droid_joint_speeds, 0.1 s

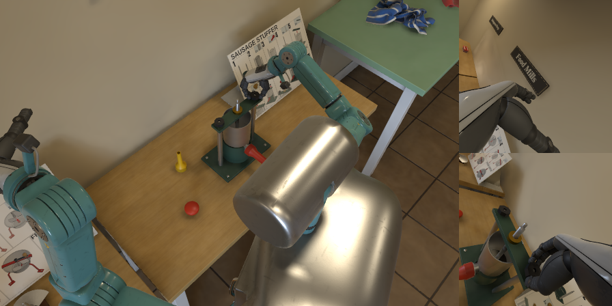R joints -15 50 47 101 70 -82 -24, 341 -568 1028, -1 1 -100, 99 11 -1, 24, tips 11 28 124, 24 65 125, 7 68 125. L joints 90 3 -8 102 17 -106 104, 540 132 1561, 64 -76 -11, -75 -65 14, 96, tips 15 12 123, 21 -106 124, 4 -106 125. Torso joints 395. Base. Camera 44 336 2048, 23 -52 -82, -92 -40 0

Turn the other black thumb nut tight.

[0.00, -0.04, -0.02, 0.07, -0.15, 0.02, 0.28, 0.91, 0.000, 0.000, 0.000, 0.000, 0.000, 0.000, 0.000, 0.000, 0.000, 0.00, 0.00, 0.00, -0.01, 0.00, 0.01, 0.00, 0.00, 0.000, 0.000, 0.000, 0.000, 0.000, 0.000, 0.000, 0.000, 0.000, 0.000, 0.000, 0.000, 0.00]
